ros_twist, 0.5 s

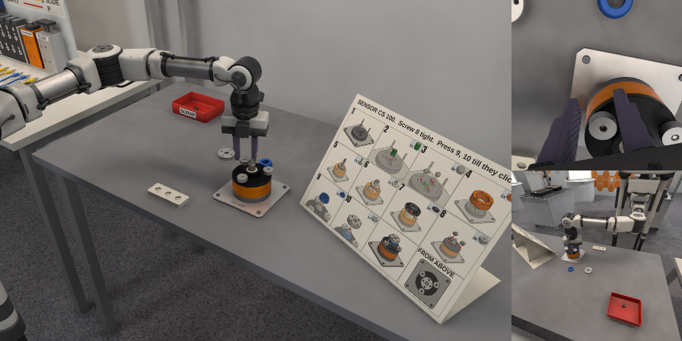R 710 -358 81, 0 0 -100, 41 -91 0, 32. Base. Camera -76 -910 693, 69 46 -57, 55 -83 0

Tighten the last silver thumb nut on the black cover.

twist: {linear: {x: -0.101, y: 0.039, z: 0.001}, angular: {x: 0.00, y: 0.00, z: -0.08}}
gripper: {position: 0.033}
cmd_vel: {linear: {x: 0.000, y: 0.000}, angular: {z: 0.000}}
